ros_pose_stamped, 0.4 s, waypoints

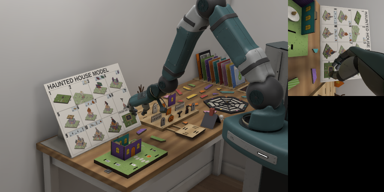R 182 -540 915, -35 -47 -81, 78 -62 2, 17, tips 15 31 125, 21 63 126, 4 63 125. Base. Camera 1101 878 1620, -52 -78 -35, -84 54 3
pose: {position: {x: 0.1824, y: -0.5399, z: 0.9151}, orientation: {x: 0.860, y: 0.409, z: -0.270, w: 0.142}}
gripper: {position: 0.0166}
thumb: {thumb_x: 0.0153, thumb_y: 0.0310, thumb_z: 0.1247}
index: {index_x: 0.0208, index_y: 0.0628, index_z: 0.1257}
middle: {middle_x: 0.0038, middle_y: 0.0625, middle_z: 0.1251}
base: {forward: 0.0000, left: 0.0000, turn_left: 0.000}

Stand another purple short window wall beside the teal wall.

pose: {position: {x: 0.0558, y: -0.6193, z: 0.9137}, orientation: {x: 0.902, y: 0.307, z: -0.283, w: 0.110}}
gripper: {position: 0.0167}
thumb: {thumb_x: 0.0154, thumb_y: 0.0316, thumb_z: 0.1249}
index: {index_x: 0.0207, index_y: 0.0629, index_z: 0.1256}
middle: {middle_x: 0.0039, middle_y: 0.0621, middle_z: 0.1251}
base: {forward: 0.0001, left: 0.0000, turn_left: 0.000}
